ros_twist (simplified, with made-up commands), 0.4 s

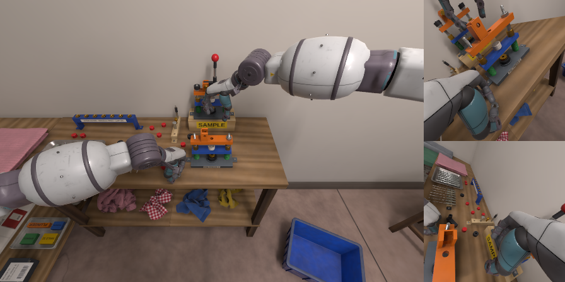R 804 -24 172, 3 2 -100, 64 77 3, 56, tips 22 20 154, 33 97 155, 9 96 155. L 619 138 6, -10 4 -99, -93 34 11, 5, tips 24 -39 133, 27 -74 135, 9 -55 81. Base. Head 0 46. Camera 214 0 620, 69 0 -72, 0 -100 0

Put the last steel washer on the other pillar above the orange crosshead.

right_twist: {linear: {x: -0.010, y: -0.036, z: -0.034}, angular: {x: 0.00, y: 0.00, z: 0.00}}
right_gripper: {position: 0.051}
right_thumb: {thumb_x: 0.000, thumb_y: 0.010, thumb_z: -0.001}
right_index: {index_x: 0.002, index_y: -0.009, index_z: -0.001}
right_middle: {middle_x: 0.000, middle_y: -0.008, middle_z: 0.000}
left_twist: {linear: {x: 0.003, y: 0.000, z: 0.059}, angular: {x: 0.00, y: 0.00, z: 0.00}}
left_gripper: {position: 0.000}
left_thumb: {thumb_x: 0.000, thumb_y: 0.000, thumb_z: 0.000}
left_index: {index_x: 0.000, index_y: 0.000, index_z: 0.000}
left_middle: {middle_x: 0.000, middle_y: 0.000, middle_z: 0.000}
cmd_vel: {linear: {x: 0.000, y: 0.000}, angular: {z: 0.000}}
head: {pan: 0.00, tilt: 0.00}
